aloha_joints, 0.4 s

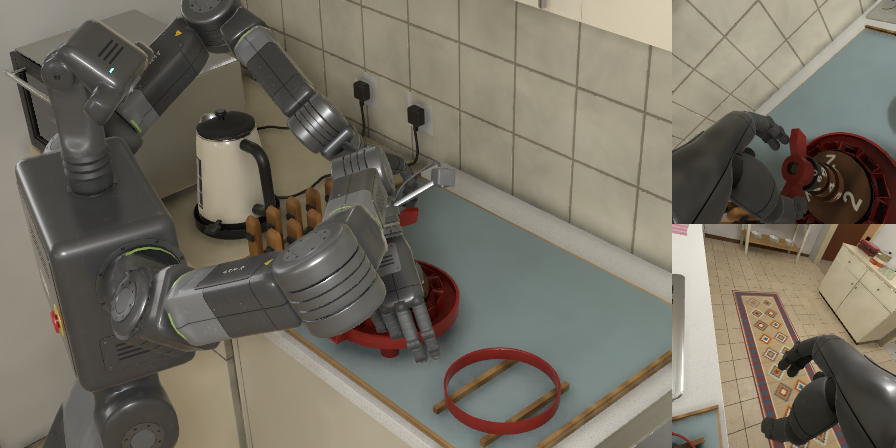R joints 142 53 -127 128 -80 115 -2, 329 -344 276, 26 -11 -96, -39 -92 0, 59, tips 15 10 125, 23 84 125, 6 83 126, -10 40 66, -22 39 59. L joints 121 18 -110 111 76 -78 104, 451 27 230, 2 1 -100, -98 -18 -3, 66, tips 14 -6 124, 24 -87 125, 6 -87 125, -10 -40 66, -21 -39 60. Torso joints 379. Base. Camera -188 -1380 1186, 31 79 -53, 91 -40 -7
[2.114, 0.319, -1.923, 1.930, 1.326, -1.369, 1.814, 0.69, 0.014, -0.006, 0.124, 0.024, -0.087, 0.125, 0.006, -0.087, 0.125, -0.010, -0.040, 0.066, -0.021, -0.039, 0.060, 2.478, 0.923, -2.219, 2.228, -1.399, 2.011, -0.027, 0.61, 0.015, 0.010, 0.125, 0.023, 0.084, 0.125, 0.006, 0.083, 0.126, -0.010, 0.040, 0.066, -0.022, 0.039, 0.059, 0.379, 0.000, 0.000, 0.000]

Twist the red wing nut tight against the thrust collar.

[2.083, 0.415, -1.904, 1.952, 1.304, -1.216, 1.528, 0.68, 0.015, -0.006, 0.124, 0.024, -0.087, 0.125, 0.006, -0.088, 0.125, -0.010, -0.041, 0.065, -0.021, -0.039, 0.059, 2.477, 0.922, -2.219, 2.228, -1.399, 2.010, -0.026, 0.61, 0.015, 0.010, 0.125, 0.023, 0.084, 0.125, 0.006, 0.083, 0.126, -0.010, 0.040, 0.066, -0.021, 0.039, 0.059, 0.379, 0.000, 0.000, 0.000]
